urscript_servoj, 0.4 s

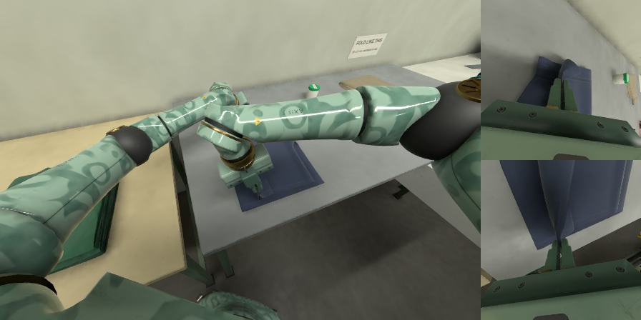R joints 110 -5 -100 94 -128 121 26, 413 35 912, 11 -32 -94, 49 -81 33, 5. L joints 80 22 -65 61 53 -59 -87, 788 174 893, 76 -10 -65, 34 -79 51, 4. Torso joints 246. Base. Head 14 49. Camera 182 19 1277, 64 16 -75, 25 -97 0
servoj([1.9190, -0.0941, -1.7494, 1.6389, -2.2326, 2.1128, 0.4499]) # right
rq_move(244) # right
servoj([1.3900, 0.3776, -1.1291, 1.0613, 0.9297, -1.0218, -1.5111]) # left
rq_move(246) # left
set_torso([0.246])
set_base([0.000, 0.000, 0.0000])
set_head([0.2494, 0.8490])

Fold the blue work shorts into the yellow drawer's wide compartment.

servoj([1.8786, -0.2105, -1.8031, 1.5726, -2.2623, 2.1092, 0.4951]) # right
rq_move(255) # right
servoj([1.3288, 0.4320, -1.1228, 1.1166, 0.8576, -0.8942, -1.5161]) # left
rq_move(241) # left
set_base([0.000, 0.000, -0.0001])
set_head([0.2470, 0.8490])
